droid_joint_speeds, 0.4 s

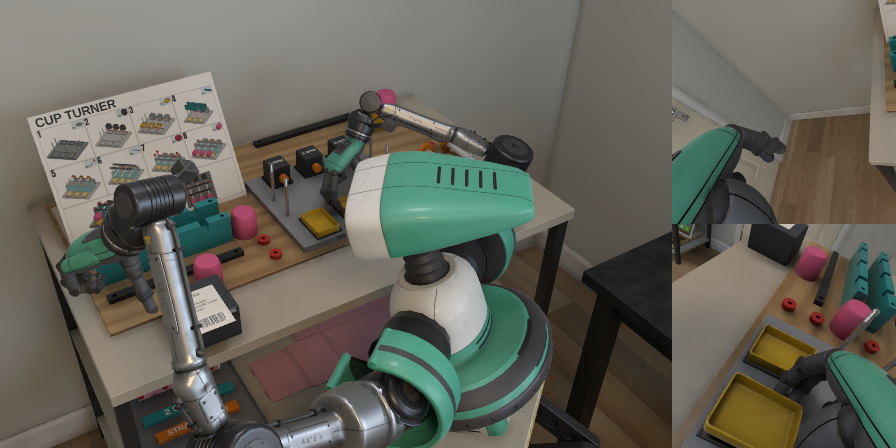R joints 133 100 -98 107 -56 89 144, 404 -386 57, -23 11 -97, 60 80 -5, 53, tips 15 13 124, 25 80 125, 6 80 125, -10 43 56, -22 42 51. L joints 148 62 -66 87 90 -116 26, 459 347 368, 0 0 -100, -100 0 0, 96, tips 15 12 123, 24 -105 124, 6 -106 125, -10 -40 66, -21 -39 59. Torso joints 110. Base. Camera -115 932 1064, 31 -73 -61, -92 -38 -1

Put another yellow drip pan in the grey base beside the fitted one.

[-0.02, 0.00, -0.01, 0.00, 0.00, -0.08, -0.05, 0.61, 0.000, 0.000, 0.000, 0.000, 0.000, 0.000, 0.000, 0.000, 0.000, 0.000, 0.000, 0.000, 0.000, 0.000, 0.000, 0.00, 0.00, 0.00, 0.00, 0.00, 0.00, 0.00, 0.00, 0.000, 0.000, 0.000, 0.000, 0.000, 0.000, 0.000, 0.000, 0.000, 0.000, 0.000, 0.000, 0.000, 0.000, 0.000, 0.000, 0.000, 0.000, 0.000]
